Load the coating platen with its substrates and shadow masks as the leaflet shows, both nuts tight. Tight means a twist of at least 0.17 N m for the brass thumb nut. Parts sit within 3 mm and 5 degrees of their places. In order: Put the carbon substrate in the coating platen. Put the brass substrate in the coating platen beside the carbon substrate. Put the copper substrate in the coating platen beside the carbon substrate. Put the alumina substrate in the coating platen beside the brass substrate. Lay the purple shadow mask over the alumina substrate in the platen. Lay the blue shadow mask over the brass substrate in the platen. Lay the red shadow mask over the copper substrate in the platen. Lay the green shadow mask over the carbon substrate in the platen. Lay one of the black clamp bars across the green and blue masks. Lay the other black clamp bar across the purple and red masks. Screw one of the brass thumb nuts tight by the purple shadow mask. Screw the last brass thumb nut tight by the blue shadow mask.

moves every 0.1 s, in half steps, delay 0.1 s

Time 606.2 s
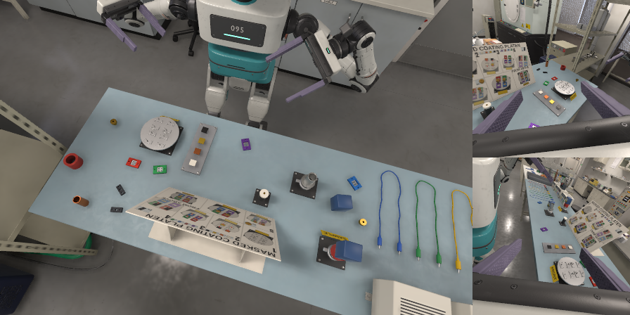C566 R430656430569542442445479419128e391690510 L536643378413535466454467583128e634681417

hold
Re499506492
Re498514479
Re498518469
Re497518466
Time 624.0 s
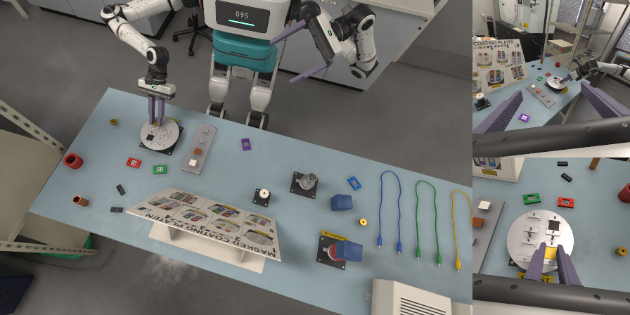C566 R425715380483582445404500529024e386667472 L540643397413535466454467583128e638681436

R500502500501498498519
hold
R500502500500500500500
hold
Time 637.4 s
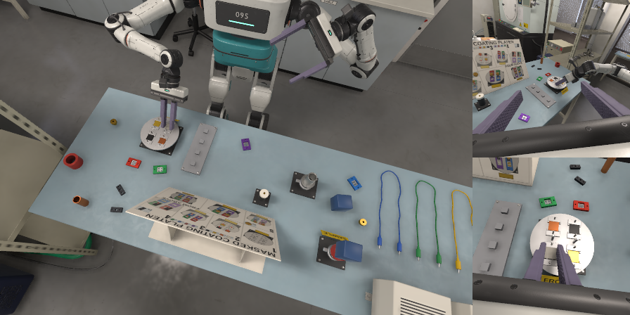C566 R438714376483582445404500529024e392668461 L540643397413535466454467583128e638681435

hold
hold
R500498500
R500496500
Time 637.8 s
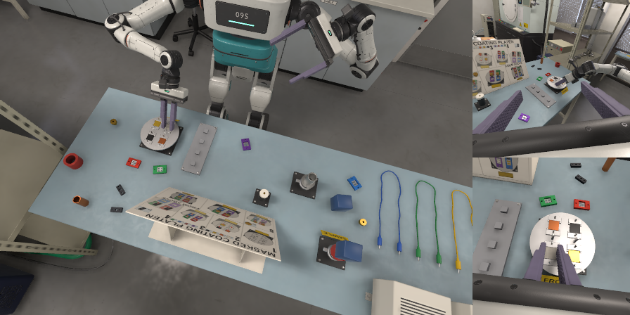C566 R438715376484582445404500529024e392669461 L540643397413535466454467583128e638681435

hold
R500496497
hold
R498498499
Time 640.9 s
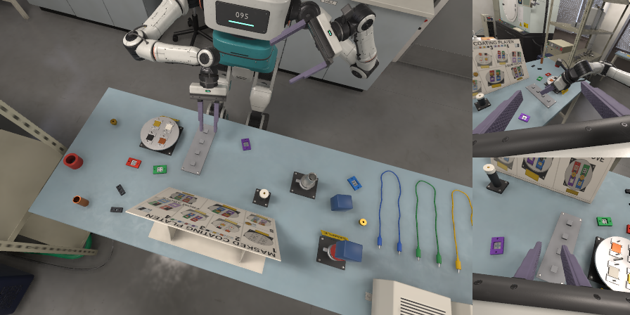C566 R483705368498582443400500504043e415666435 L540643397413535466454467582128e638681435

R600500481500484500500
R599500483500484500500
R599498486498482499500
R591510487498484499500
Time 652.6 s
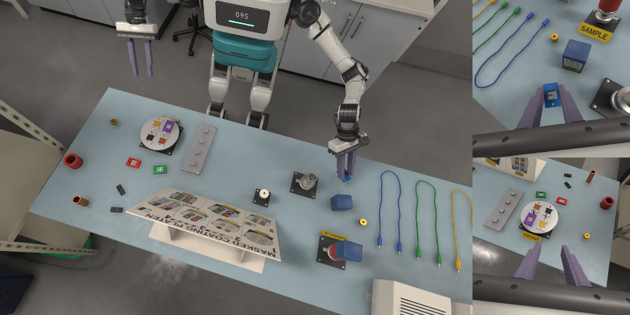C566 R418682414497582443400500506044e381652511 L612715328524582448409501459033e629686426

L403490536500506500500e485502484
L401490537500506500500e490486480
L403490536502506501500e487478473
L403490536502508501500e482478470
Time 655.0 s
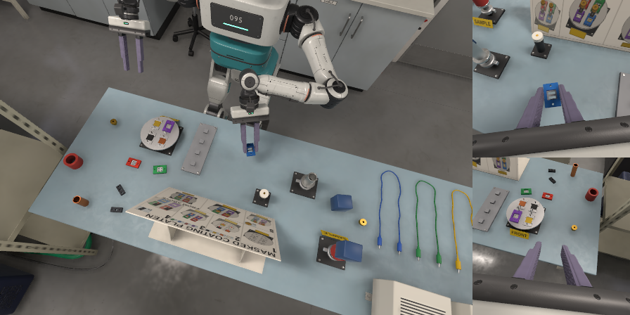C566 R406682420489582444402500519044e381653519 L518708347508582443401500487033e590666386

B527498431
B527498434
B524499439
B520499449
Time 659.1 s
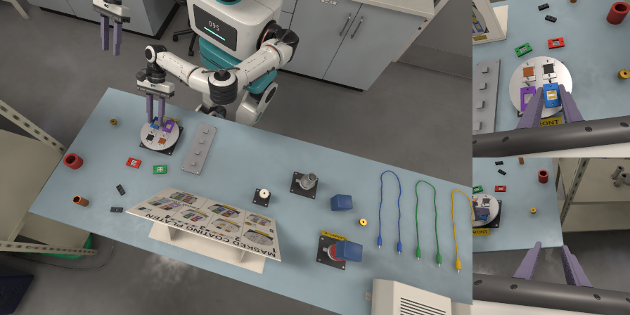C566 R381682442473582450412500548044e389652546 L425713380484582445404500529033e495645372

hold
hold
L500502500500500500511
hold
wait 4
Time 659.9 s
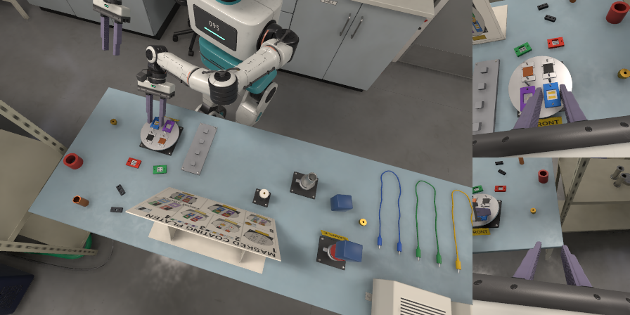C566 R381682442473582450412500548044e389652546 L425714380483582445404500529044e495645372

L500486500
L498464499500502500500
L492452487500514500500
L482458470500532500500
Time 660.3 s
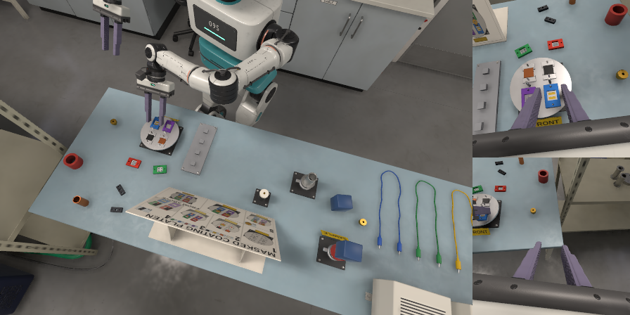C566 R381682442473582450412500548044e389652546 L425710380483582445404500530044e496644372

L476474458500544500500
L474490454500550500500
L473498456500550500500
L473502456500550500500
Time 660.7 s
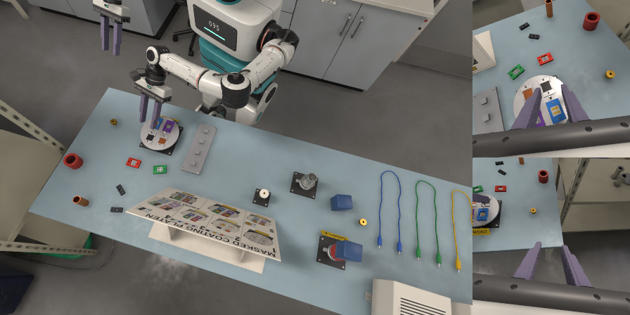C566 R381682442473582450412500548044e389652546 L421704372468582453418500557044e506641364

L473502456500552500500
L475502457500552500500
L475502460502550501500
L475502460502550501500
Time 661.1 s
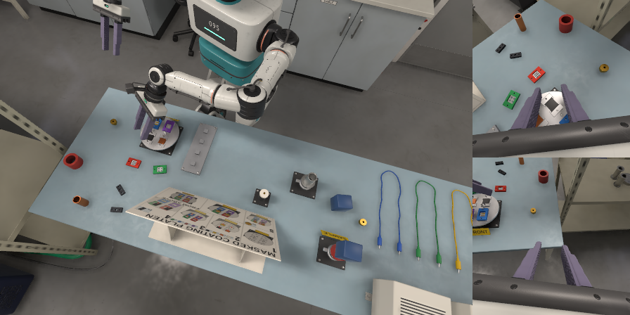C566 R381682442473582450412500548044e389652546 L415704362453582469445500584044e517644358

L478502459500552500500
L478502459499552502500
L478502459499552502500
L479502458497552500500
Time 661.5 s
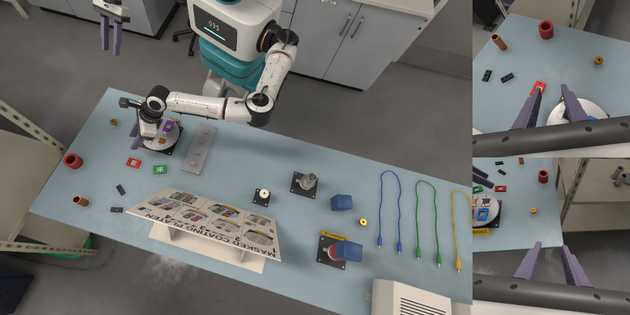C566 R381682442473582450412500548044e389652546 L409705353444582490481499598044e522649355

L479510460497550500500
L483528463500548500500
L488542472499538502500
L493548485499520502500
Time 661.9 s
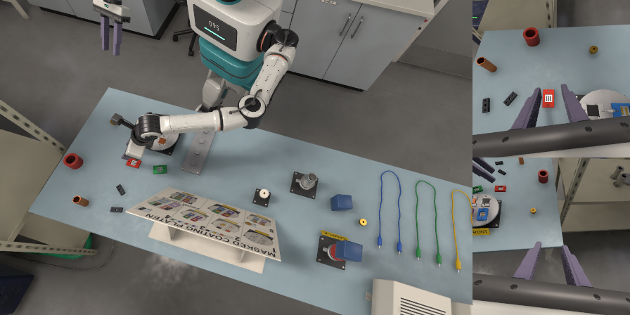C566 R381682443473582450412500548044e389652546 L405708344444582511518499598044e515656358

L499536494
L500516497
hold
hold
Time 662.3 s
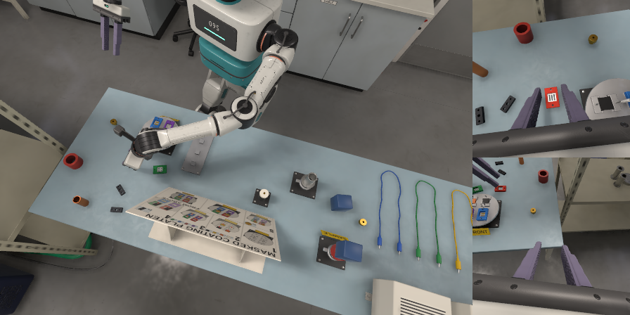C566 R381682442473582450412500548044e389652546 L404715342445582516527499596044e511661360

hold
L498522499498500499506
L498544499
L498548499
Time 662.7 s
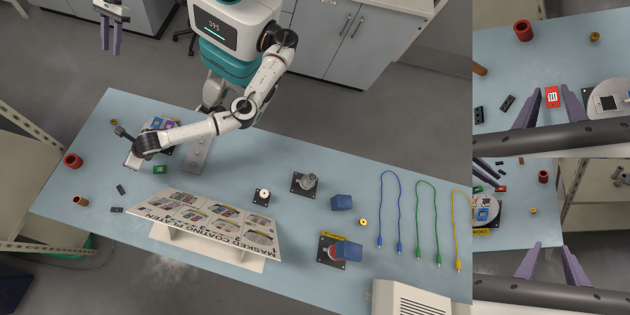C566 R381682443473582450412500548044e389652546 L404718342445582515527500596044e511661360

L498538499
L499522502
hold
hold
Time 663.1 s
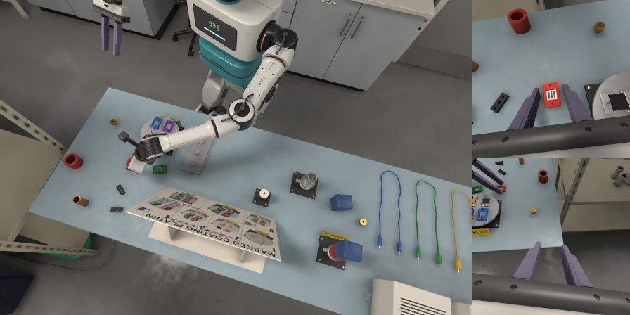C566 R381682442473582450412500548044e389652546 L404725342445582515527500596050e510665361

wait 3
L500500500500500500460
L500500500500500500460
L500500500500500500460
hold
L500500500500500500461
hold
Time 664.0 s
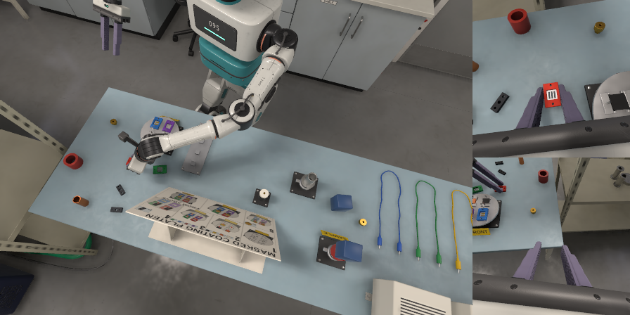C566 R381682442473582450412500548044e389652546 L404725342445582515527500596033e510665361

L500486500
L500464500
L505442504499490502500
L516430509500472500500
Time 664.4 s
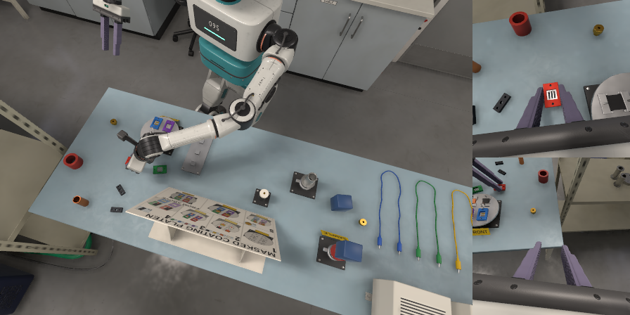C566 R381682442473582450412500548044e389652546 L404721342445582515527500596033e510664361

L525438513500460500500
L527456517500454500500
L528472520502450501500e539448487
L529476521503450500500e526448494
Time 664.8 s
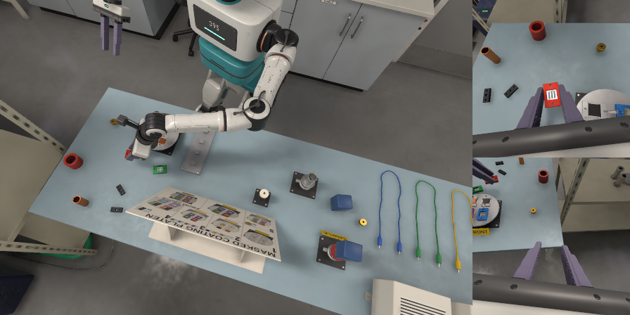C566 R381682442473582450412500548044e389652546 L408709345443582499500501600033e522654355

L532476521503450500500e513458499
L533476519503448500500
L533476519500448500500
L533476519500448500500
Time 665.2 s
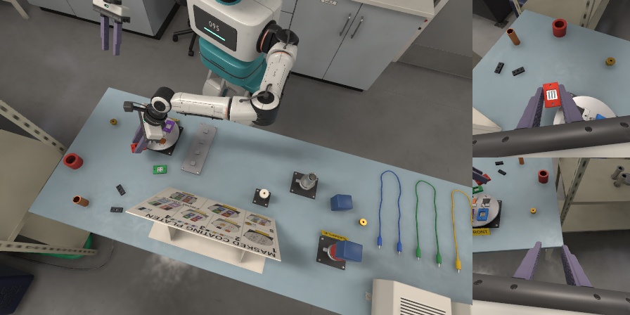C566 R381681442473582450412500548044e389653546 L415703349447582478462500593033e526644354

L532476521501448498500
L535478520501448498500
L535476520500448500500
L535476523500450500500
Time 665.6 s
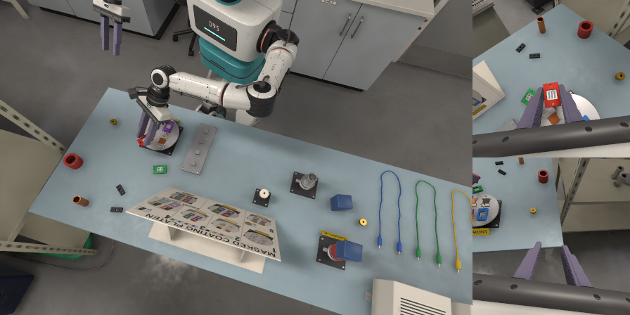C566 R381682442473582450412500548044e389653546 L423698353459582459430501571033e521638357

L535486523500450500500
L535504523500450500500
L529528518501460498500
L517552510501476498500e474518508
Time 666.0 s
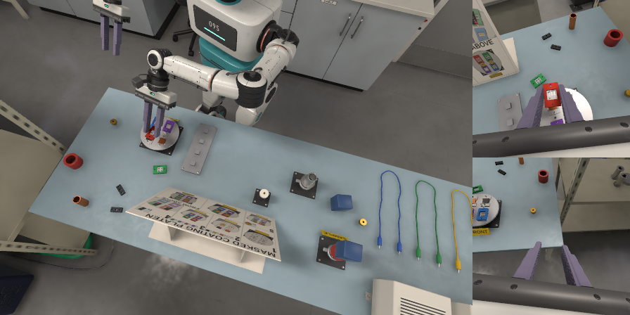C566 R381682443473582450412500548044e389653546 L431695358477581447408500540033e513634362

L509560504502488501500e487522501
L503552502
L500536500
L499516502
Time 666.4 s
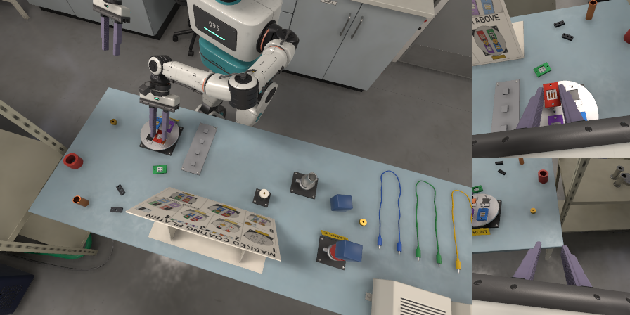C566 R381682442473582450412500548044e389653546 L433707360484582445404500528033e510638363

hold
hold
hold
L498506499
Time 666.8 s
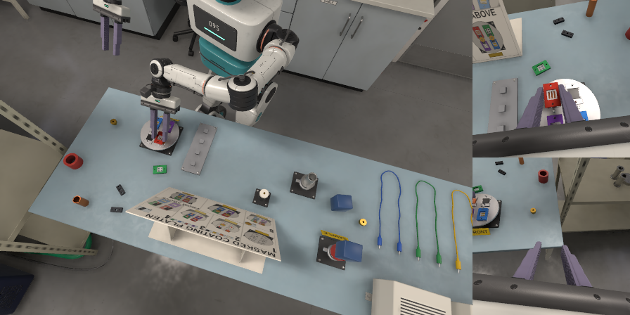C566 R381682442473582450412500548044e389653546 L433709360484582445404500528033e509639362

L498512499
L500516500
L500516500
L500518500
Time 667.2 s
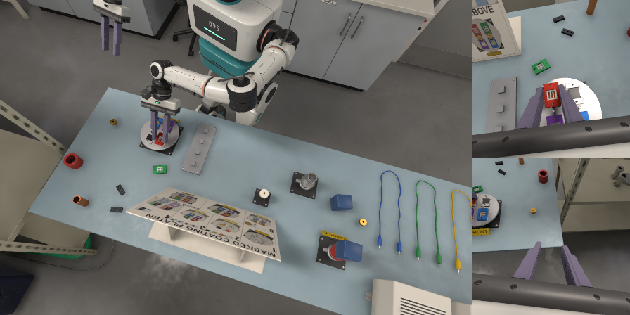C566 R381682443473582450412500548044e389653546 L433711360484582445404500529033e509640362

L500516500
L500510500
hold
hold
L500502500500500500511
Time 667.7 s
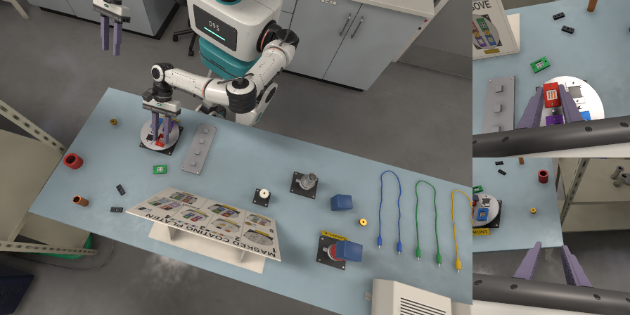C566 R381682442473582450412500548044e389653546 L433714360484582445404500528033e509642362

hold
hold
hold
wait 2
L500488500
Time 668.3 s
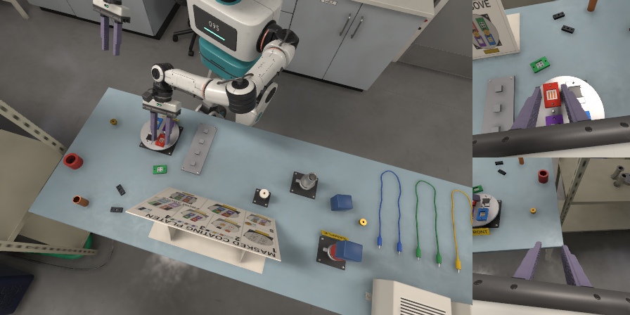C566 R381682442473582450412500548044e389653546 L433714360484582445404500528044e509642362

L500468500
L499456492500510500500
L496456478500528500500
L496470468500540500500
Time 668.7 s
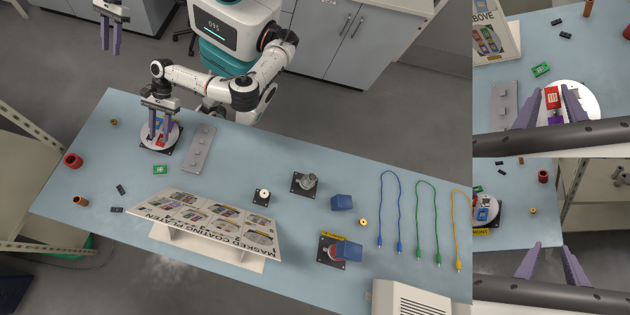C566 R381682443473582450412500548044e389653546 L433707359480582446406500534044e510639362

L496486465500544500500
L493498465500546500500
L493502465500546500500
L496502465500546500500e560508482
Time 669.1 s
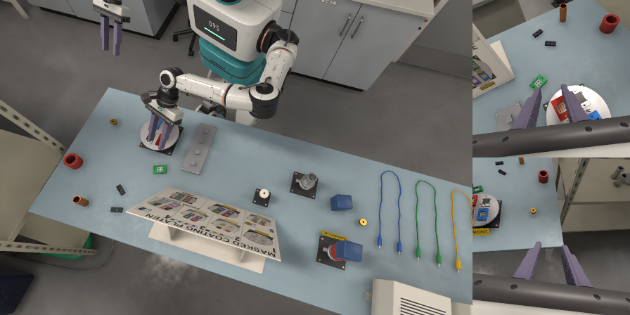C566 R381682442473582450412500548044e389653546 L432704351464582456423500564044e524639356

L496502468500546500500e558508485
L496500468500546500500e553510489
L499502467500546500500
L499502467500546500500
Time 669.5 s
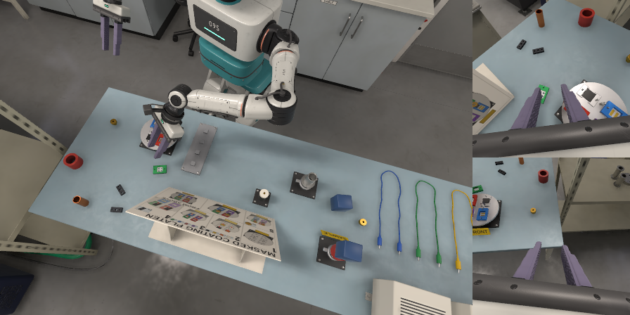C566 R381682443473582450412500548044e389653546 L431705344451582471449500586044e537641352

L498502469500548500500
L500514470500546500500
L500534473500540500500
L500544480497530500500
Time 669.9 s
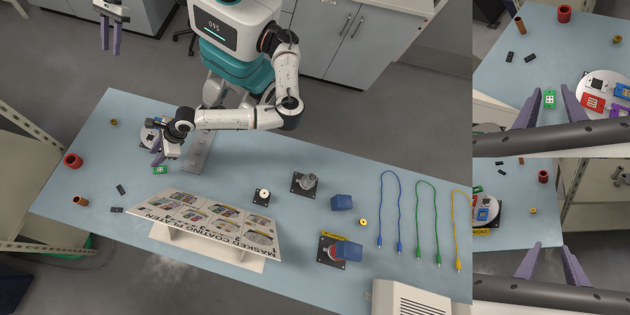C566 R381682442473582450412500548044e389653546 L431707337444582490481499598044e543646351

L500544490497516500500
L501532498
L500516503
hold
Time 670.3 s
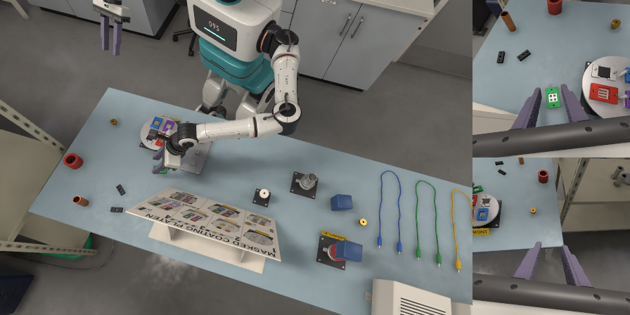C566 R381682442473582450412500548044e389653546 L431715335443582495492500600044e543652351

L500500500
hold
L500512500500500500506
L500532500
L501546498
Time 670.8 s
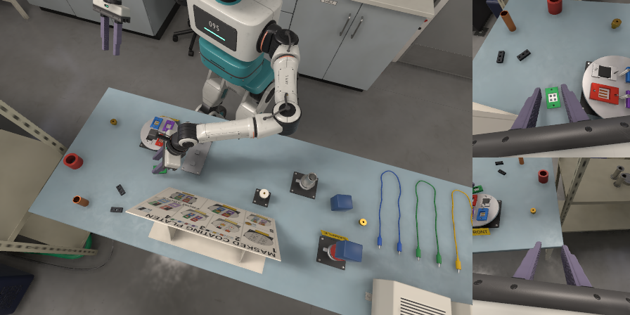C566 R381682443473582450412500548044e389653546 L431716335443582495491500600044e543653351

L500544497
L500530500
L500512500
L500502500
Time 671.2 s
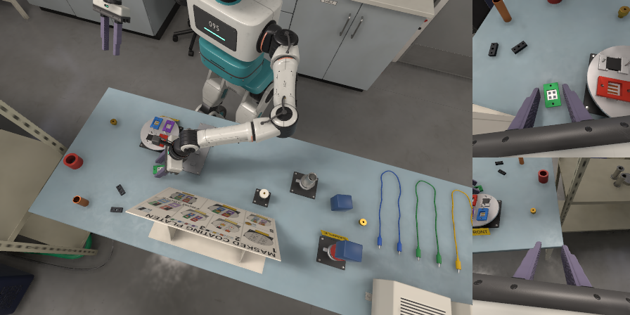C566 R381682442473582450412500548044e389653546 L431725335443582495492500600050e542657351

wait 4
L500500500500500500460
L500500500500500500460
L500500500500500500460
hold
L500500500500500500460
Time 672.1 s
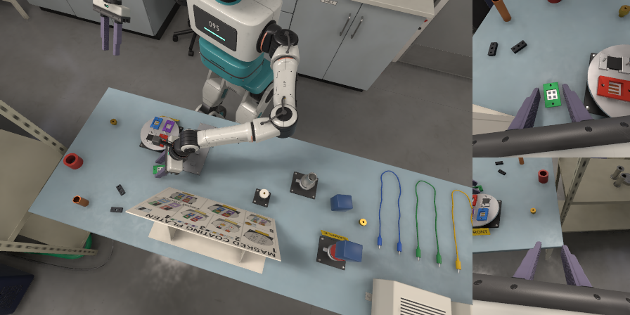C566 R381682442473582450412500548044e389653546 L431725335443582495491500600044e542657351

L500500500500500500490
L500488500500500500490
L500468500500500500490
L495446506500492500500
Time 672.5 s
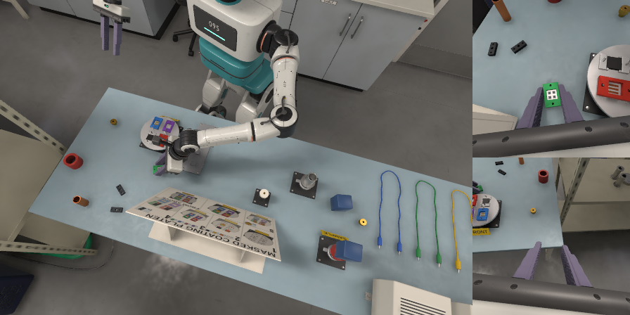C566 R381682442473582450412500548044e389653546 L431724335443582495491500600033e542657351

L493430517500480500500e499450502
L488432526500468500500
L485450534500458500500
L483466537500454500500
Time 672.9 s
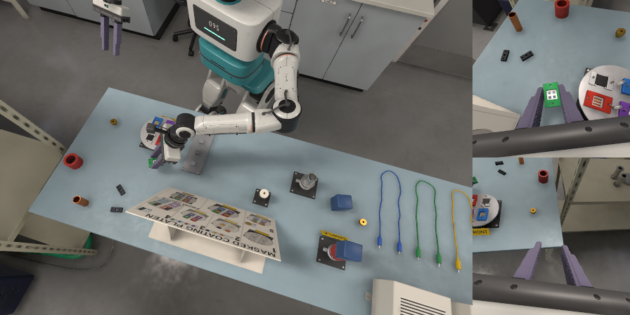C566 R381681442473582450412500548044e389652546 L429711338444582487478500597033e542648351

L483470537500452500500
L485470538502452501500
L486472539502452501500
L487470538500452500500
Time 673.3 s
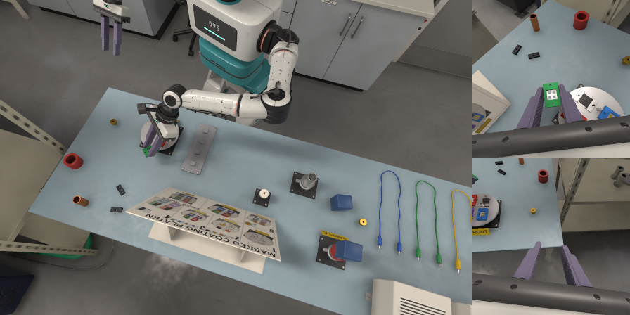C566 R381682443473582450412500548044e389652546 L426703346452582468445500584033e531640354

L486470539501452498500e425466535
L488470541500452500500e423468541
L488472541500452500500e425476545
L489486539500456500500e429484547
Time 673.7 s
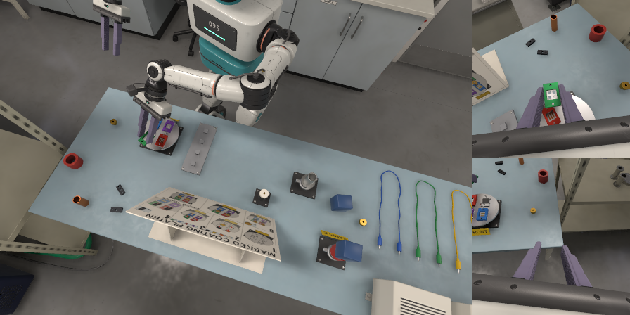C566 R381682442473582450412500548044e389652546 L423697355467582453419500558033e515633361

L490508537500458500500
L492532529500468500500
L495552516500484500500
L498554506499494502500
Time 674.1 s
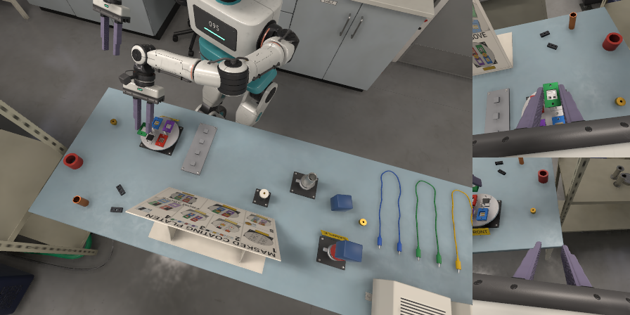C566 R381682443473582450412500548044e389653546 L421698363483582445405501531033e501633370

L500548500
L500532500502500501500
L500514500
hold
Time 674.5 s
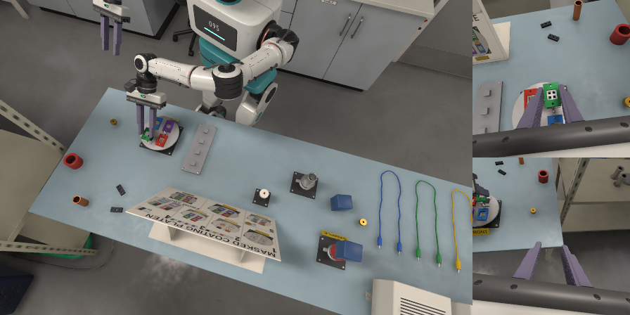C566 R381682442473582450412500548044e389653546 L420708364484582445404500528033e498638371

hold
L502506501
L502514501
L502518501
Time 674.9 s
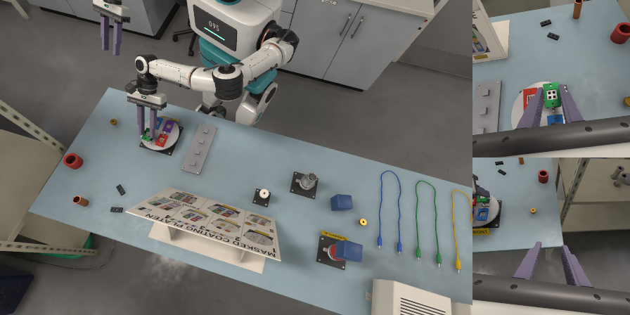C566 R381682442473582450412500548044e389653546 L421709364484582445404500528033e499638370

L499518502
L500516500
L500514500
L500510500
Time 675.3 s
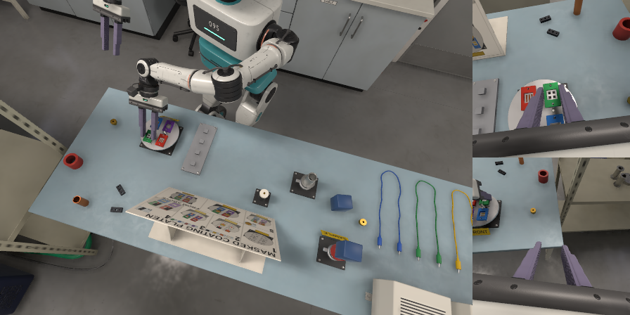C566 R381682442473582450412500548044e389653546 L421713364484582445404500528033e498640370

hold
hold
R500500500500500500494 L500504500500500500511
hold
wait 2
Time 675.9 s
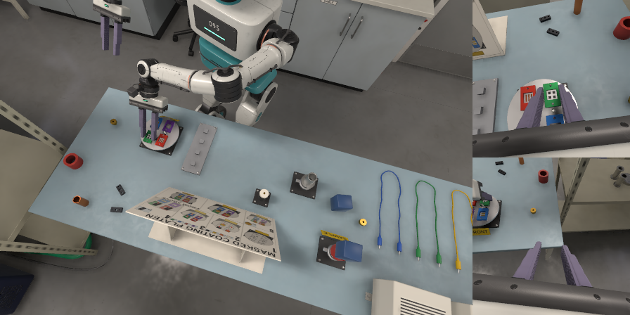C566 R381682443473582450412500548044e389653546 L421714364484582445404500528033e498641370

hold
hold
R491504491500498500500 L500486500
R476512478500492500500 L500464500
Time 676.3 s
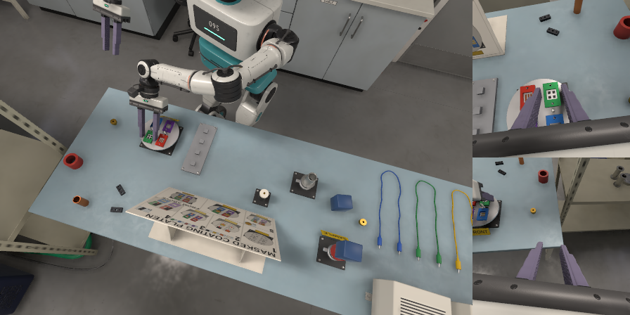C566 R381682442473582450412500548038e389653546 L421714364484582445404500528044e498641370

R460518463500486500500 L515448496500502500500
R445524450500482500500 L540440489500508500500
R435528440500480500500 L566446484501512498500
R431530438499478502500 L584462479501516498500
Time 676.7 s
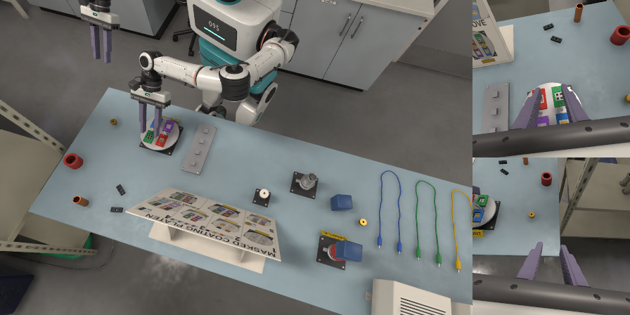C566 R371686433479582447407501537038e386654541 L427702362481582445405500532044e503635368

R431532438499478502500 L592474478500518500500
R431532438499478502500 L594476477500518500500e614480462
R431530438499478502500 L595476475501516498500
R430528437499478502500 L596478476501516498500
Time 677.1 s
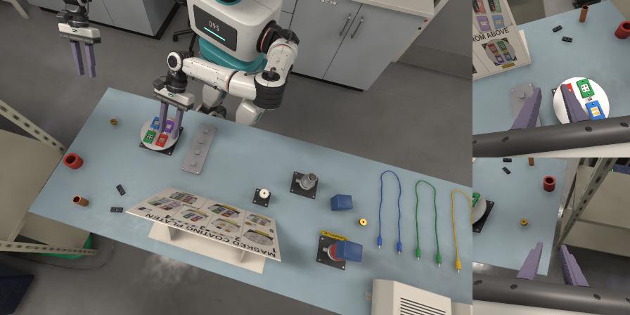C566 R356693420489582444402501521038e381659529 L447696358474582448411499545044e526630358

R431530438499478502500 L597478479500518497500
R431530438499480502500e487510416 L595478478500518497500
R431528438499480502500 L595478478501518498500
R433526439499480502500 L592478478501516498500
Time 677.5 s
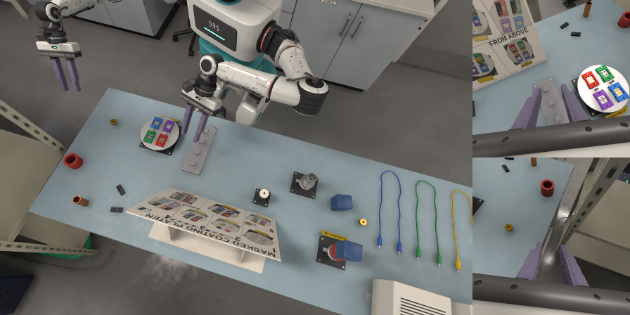C566 R341700406499582443400501504038e377663512 L468691353467582452418500557044e555631354

R442524448500482503500 L592478478501516498500
R457518461500488503500 L592478478501516498500
R473510476498492503500 L595478478500516500500
L594476479498518499500
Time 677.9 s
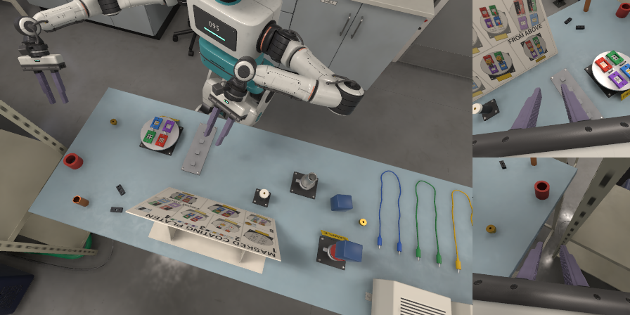C566 R330705396506582443400501492038e377662489 L488686348461582458426500567044e584639361

L583478481500516497500
L562486486501512498500
L539492491
L516496495498502499500
